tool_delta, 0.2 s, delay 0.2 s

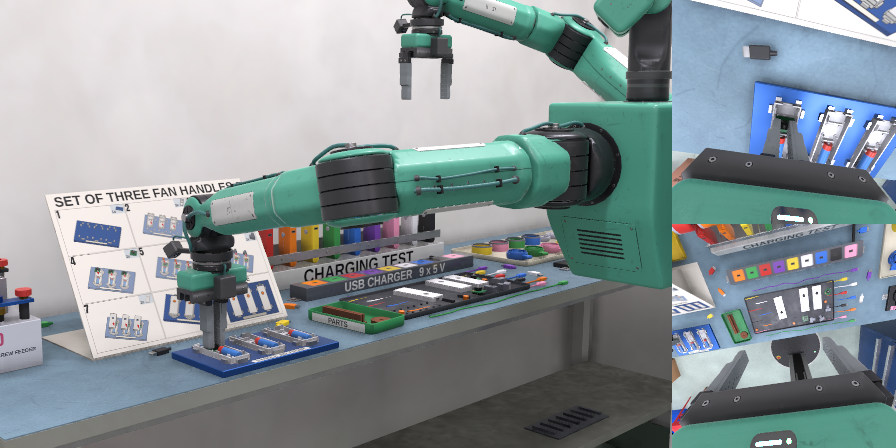R 188 20 1947, 0 100 0, 73 0 68, 110. L -203 420 1493, 0 100 0, 73 0 69, 11. Base. Camera 1255, 0 15 99, 100 0 0

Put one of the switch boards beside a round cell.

R500500500500500500500 L500500500500500500515 B500500500
